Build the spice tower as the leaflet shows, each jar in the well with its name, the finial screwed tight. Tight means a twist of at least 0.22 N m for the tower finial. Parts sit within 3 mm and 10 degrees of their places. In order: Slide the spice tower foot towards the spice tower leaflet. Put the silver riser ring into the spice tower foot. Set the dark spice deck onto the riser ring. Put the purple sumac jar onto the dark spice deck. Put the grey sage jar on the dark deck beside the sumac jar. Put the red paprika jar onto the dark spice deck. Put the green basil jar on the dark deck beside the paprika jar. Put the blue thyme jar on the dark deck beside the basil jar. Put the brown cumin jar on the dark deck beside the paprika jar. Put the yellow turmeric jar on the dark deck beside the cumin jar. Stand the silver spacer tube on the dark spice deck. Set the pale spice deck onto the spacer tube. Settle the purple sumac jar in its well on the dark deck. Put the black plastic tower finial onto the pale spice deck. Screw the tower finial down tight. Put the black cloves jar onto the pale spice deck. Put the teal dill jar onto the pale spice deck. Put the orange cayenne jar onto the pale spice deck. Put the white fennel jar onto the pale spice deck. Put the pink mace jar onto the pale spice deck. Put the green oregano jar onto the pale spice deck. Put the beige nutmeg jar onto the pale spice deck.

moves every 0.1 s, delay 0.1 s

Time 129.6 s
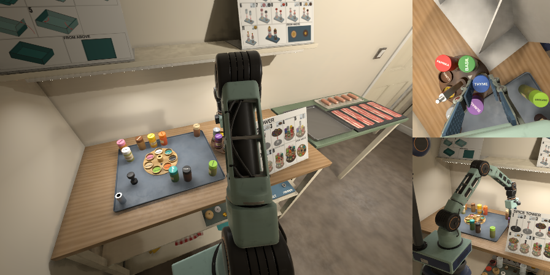C543 R529650410518598500501500400042e516534336 E480543

hold
R500501499500500500514
R500501499500500500512
hold
hold
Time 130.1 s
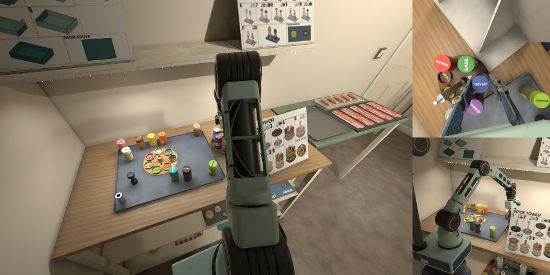C543 R529651410518598500501500400050e516534336 E480543

R499494501
R498485501
R491476501
R480471501500501502500
R467474502500502505500
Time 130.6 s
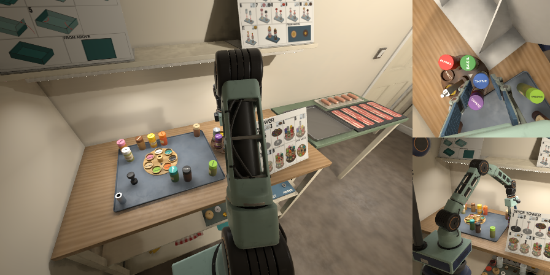C543 R527645410518598500501500400054e515532334 E480543

R457484503500502507500
R450494504500502508500
R448500504500503509500
R448503504500504510500
R447503504500504510500
